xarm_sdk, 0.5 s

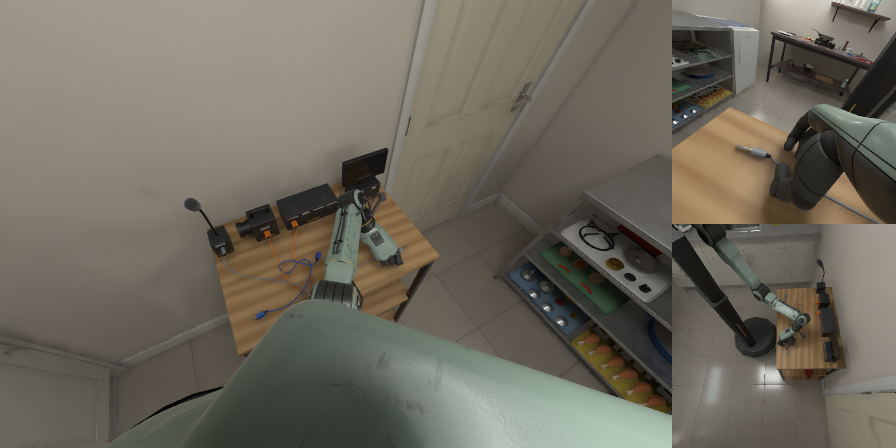R 28 -587 878, -23 -26 -94, -74 67 0, 12, tips 22 34 129, 24 78 130, 8 52 89, -14 48 80. Base. Head -71 53. Camera 54 -71 1694, 20 -57 -80, -95 -32 0
arm.set_servo_cartesian([28.0, -586.7, 878.4, -179.7, -20.2, -132.5])
arm.set_gripper_position(87)
arm.move_thumb(22.1, 34.4, 128.9)
arm.move_index(23.6, 78.5, 130.5)
arm.move_middle(7.8, 52.3, 89.3)
arm.move_ring(-13.5, 48.2, 79.7)
base.move(0.0, 0.0, 0.0)
head.move(-71.0, 53.0)

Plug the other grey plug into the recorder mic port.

arm.set_servo_cartesian([3.1, -612.7, 868.6, -179.8, -20.1, -125.0])
arm.set_gripper_position(86)
arm.move_thumb(21.6, 34.8, 128.7)
arm.move_index(23.1, 78.2, 131.1)
arm.move_middle(7.5, 52.1, 88.9)
arm.move_ring(-13.5, 48.1, 79.8)
base.move(-0.1, 0.0, 0.0)
